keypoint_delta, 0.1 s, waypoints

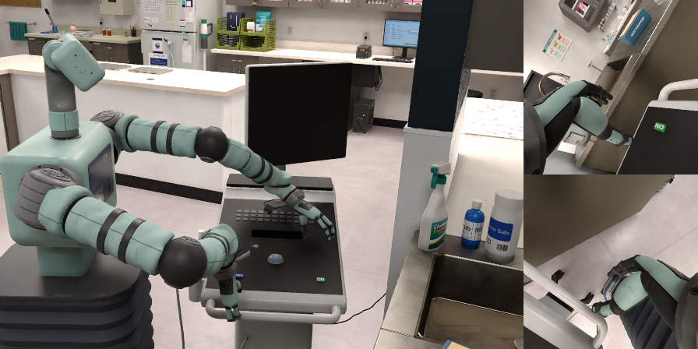R -43 767 1161, 21 73 65, -4 67 -74, 53, tips 12 6 104, 18 73 106, 4 72 105. L 182 693 1399, 33 94 -7, -73 30 61, 70, tips 13 2 104, 18 -80 105, 3 -81 106. Camera 1760, 1 34 94, 100 -2 0

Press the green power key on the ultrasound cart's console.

R500500501500497504500503497t500500500i500500500m499500500 L507526490489504492500500492t500500500i500500500m500500500
